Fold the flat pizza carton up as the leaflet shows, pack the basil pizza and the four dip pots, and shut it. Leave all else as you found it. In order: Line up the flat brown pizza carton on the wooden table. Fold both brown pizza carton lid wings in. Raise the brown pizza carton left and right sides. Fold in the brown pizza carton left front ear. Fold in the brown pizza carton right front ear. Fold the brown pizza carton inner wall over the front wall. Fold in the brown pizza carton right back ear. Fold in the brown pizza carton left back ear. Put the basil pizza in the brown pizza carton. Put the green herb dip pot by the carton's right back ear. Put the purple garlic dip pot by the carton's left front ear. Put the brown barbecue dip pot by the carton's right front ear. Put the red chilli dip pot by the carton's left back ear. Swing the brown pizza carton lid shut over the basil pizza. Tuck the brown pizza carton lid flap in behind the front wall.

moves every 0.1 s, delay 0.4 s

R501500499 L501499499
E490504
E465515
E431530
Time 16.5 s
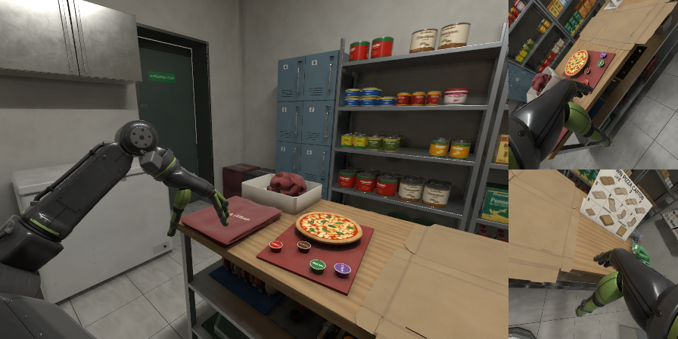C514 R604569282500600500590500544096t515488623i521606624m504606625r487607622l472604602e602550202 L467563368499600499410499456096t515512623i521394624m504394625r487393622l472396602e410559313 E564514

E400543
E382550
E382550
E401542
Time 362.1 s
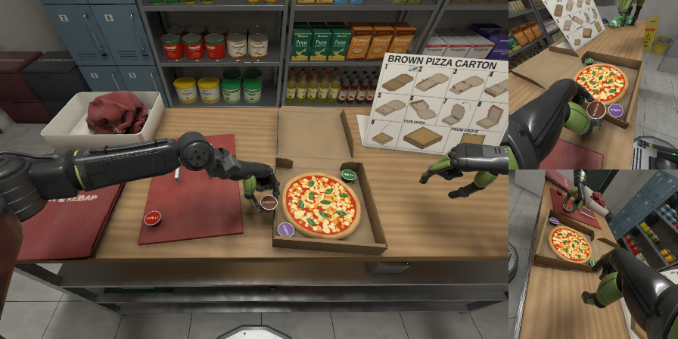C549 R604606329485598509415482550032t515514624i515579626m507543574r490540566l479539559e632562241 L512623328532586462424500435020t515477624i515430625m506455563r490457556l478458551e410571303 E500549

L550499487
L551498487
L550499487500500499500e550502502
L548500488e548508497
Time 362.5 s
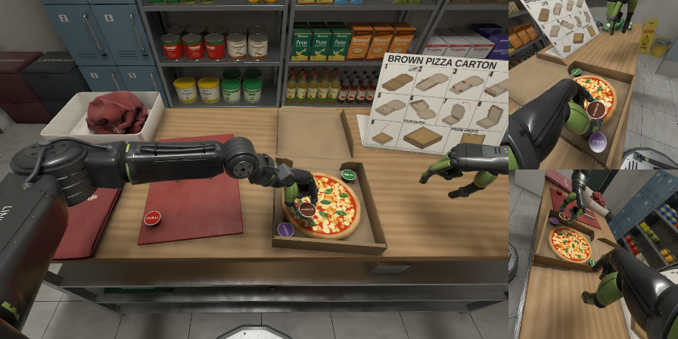C549 R604606329485598509415482550032t515514624i515579626m507543574r490540566l479539559e631562241 L535623323532587462424500435020t515477624i515430625m506455563r490457556l478458551e429571310 E500549

L539505490e539517492
L526512493
L513518496
L504523499e510522490
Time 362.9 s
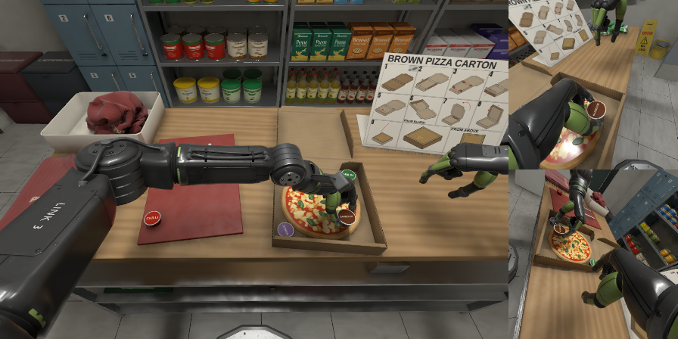C549 R604606329485598509415482550032t515514624i515579626m507543574r490540566l479539559e631562241 L557623318532586461423500436020t515477624i515430625m506455563r490457556l478458551e449573310 E500549

L500524499e506525489
L499521499
L499516499
L499512499
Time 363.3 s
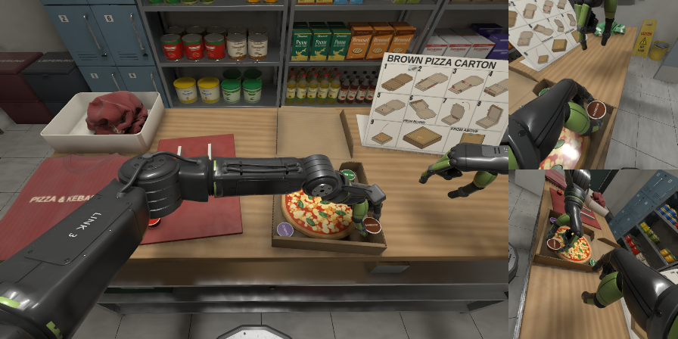C549 R603606329485598509415482550032t515514624i515579626m507543574r490540566l479539559e631562242 L567629316533586462423500436020t515477624i515430625m506455563r490457556l478458551e457581307 E500549

L499507499
hold
hold
hold
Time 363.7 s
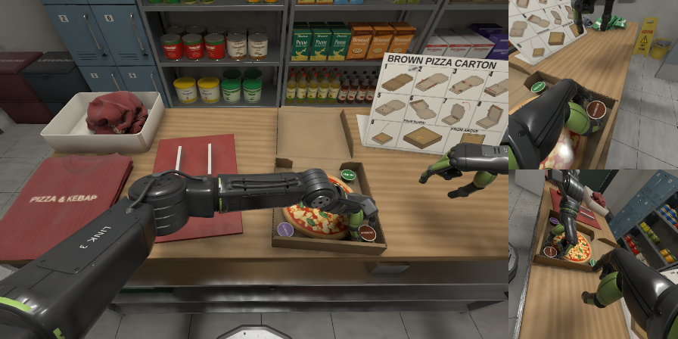C549 R604606329485598509415482550032t515514624i515579626m507543574r490540566l479539559e631562242 L567638316533586462424500436020t515477624i515430625m506455563r490457556l478458551e458587304 E500549

hold
hold
L498499499
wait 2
L499498499
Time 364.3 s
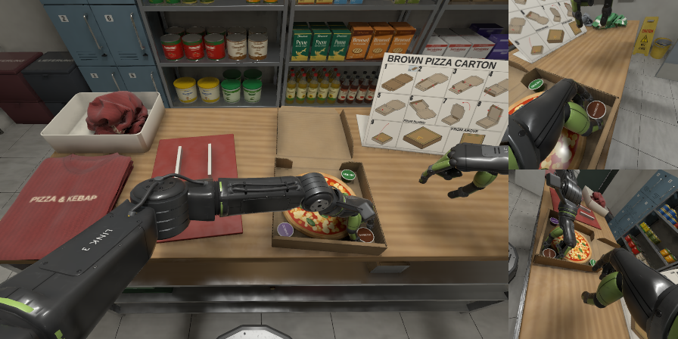C549 R604606329485598509415482550032t515514624i515579626m507543574r490540566l479539559e631562242 L567639316533586462424501436020t515477624i515430625m506455563r490457556l478458551e458587304 E500549

hold
Lt501492499i501508498
Lt500497500i500503500
Lt500501500i500499500
Lt500503500i500497500
Lt500505500i500495500
Lt500508500i500492500m500501505r500502503l500500503
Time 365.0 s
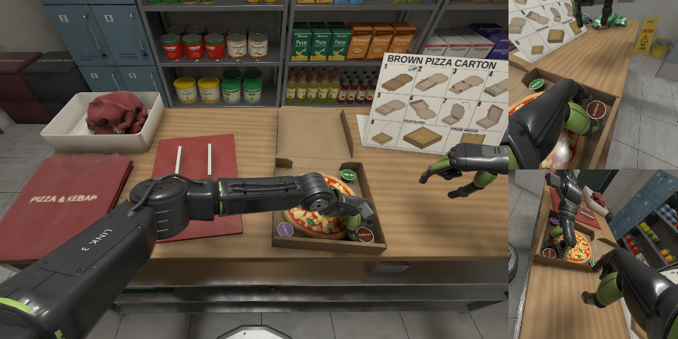C549 R604606329485598509415482550032t515514624i515579626m507543574r490540566l479539559e631562242 L567639316533586462424500436020t515478624i515430625m506455563r490457556l478458551e458587304 E500549

Lt500505500i500494500m500502507r500502506l500501503
Li500497500m500501509r500501504l501502506
Lm500500506r500500502
Lm500499504r500500502l500500503
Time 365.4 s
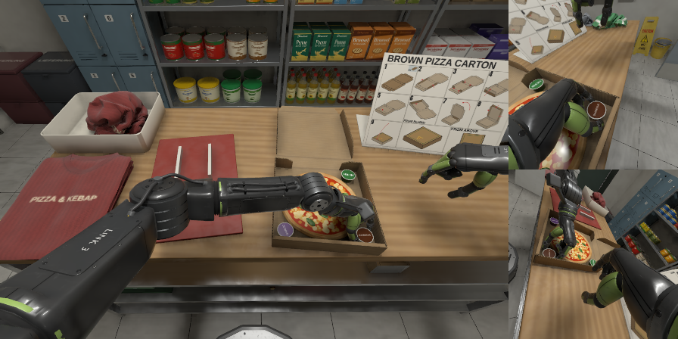C549 R604606329485598509415482550032t515514624i515579626m507543574r490540566l479539559e631562242 L567639316533586462424501436026t515482624i515426626m506455563r490457556l478458551e458587304 E500549

Ll500500502
Lr500500502l500500502
Lm500500501r500500502l501501502
Lr500500502
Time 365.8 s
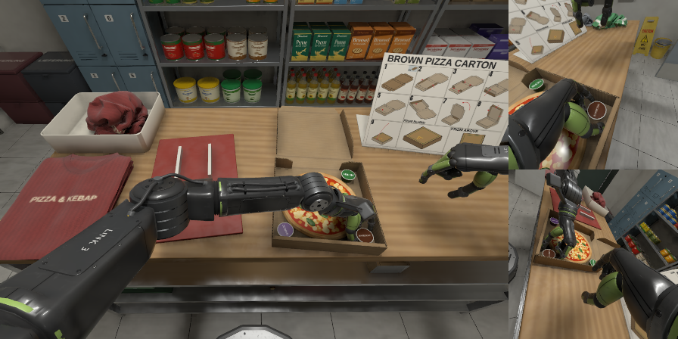C549 R604606329485598509415482550032t515514624i515579626m507543574r490540566l479539559e631562242 L567639316533586462424501436032t515486624i515421626m506457572r490459561l479460557e458587304 E500549

Lr500500502
L499496499
L499482499r500501501
L498466499r500501501
L492462499502500501500
L483468500503501502500
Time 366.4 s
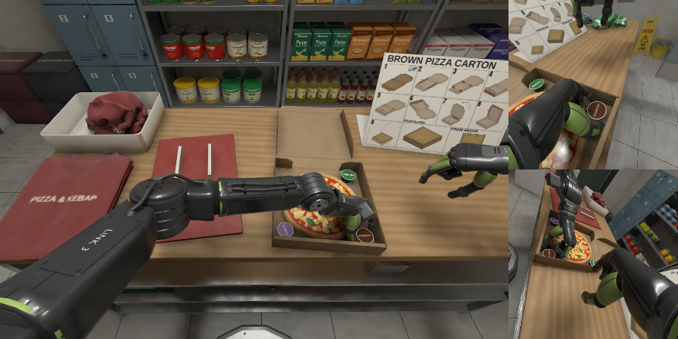C549 R604606329485598509415482550032t515514624i515579626m507543574r490540566l479539559e631562242 L567639316533586462424500436032t514486624i515421626m506456574r490459565l479461560e458587304 E500549

L470479500505502504500e477481510
L459487501507502505500e467482509
L450494502509502506500
L445498502510503507500
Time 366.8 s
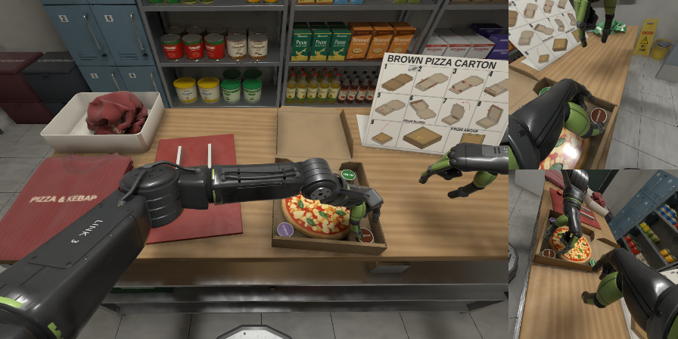C549 R603606329485598509415482550032t515514624i515579626m507543574r490540566l479539559e631562242 L563626316531588464423501436032t515486624i515421626m506456574r490460566l479461560e453581307 E500549

L444500502511504507500
L444500502511504507500
L444500502510503507500e457484494
L443500502510503508500
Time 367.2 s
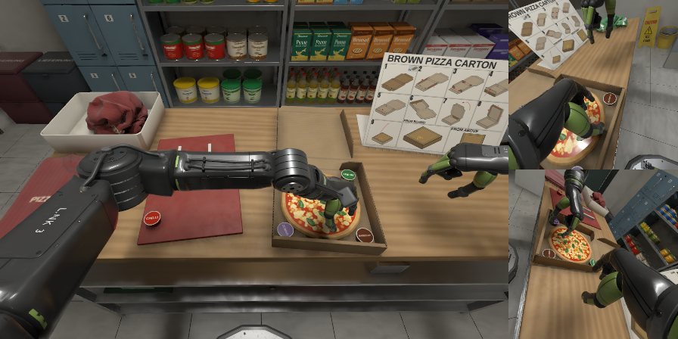C549 R604606329485598509415482550032t515514624i515579626m507543574r490540566l479539559e631562241 L543622317523594475421503438032t515486624i515421626m506456574r490460566l479461560e436574310 E500549

L444501502510503508500
L444501502511503507500
L444501502511503507500
L444500502510503508500
